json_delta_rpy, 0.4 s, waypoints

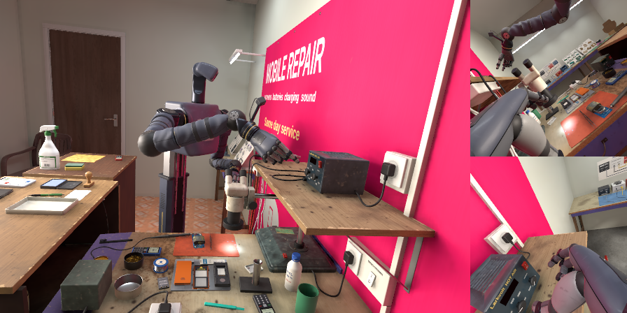R 728 -260 467, 56 64 -53, 72 -69 -6, 44, tips 15 6 124, 16 86 125, 6 44 74, -10 40 66, -22 39 60. L 309 -18 169, 32 -53 -79, -41 68 -62, 96, tips 15 12 123, 21 -106 124, 4 -106 125, -13 -107 122, -28 -104 102. Base. Camera 1062 -1046 630, -56 80 -21, 80 59 9

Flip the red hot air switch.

{"right": {"position": {"x": 51.5, "y": 35.4, "z": -3.2}, "rotation": {"roll": 5.8, "pitch": -3.5, "yaw": 1.9}, "grip": 0.24, "thumb": {"thumb_x": 0.0, "thumb_y": 15.1, "thumb_z": 0.0}, "index": {"index_x": 0.0, "index_y": -12.7, "index_z": 0.1}, "middle": {"middle_x": 0.0, "middle_y": 0.0, "middle_z": -0.1}, "ring": {"ring_x": 0.0, "ring_y": 0.1, "ring_z": -0.3}, "little": {"little_x": 0.2, "little_y": 0.0, "little_z": 0.0}}, "left": {"position": {"x": -0.3, "y": 0.1, "z": 0.9}, "rotation": {"roll": -0.1, "pitch": 0.3, "yaw": 0.0}}, "base": {"forward": 0.2, "left": 0.0, "turn_left": 0.1}}
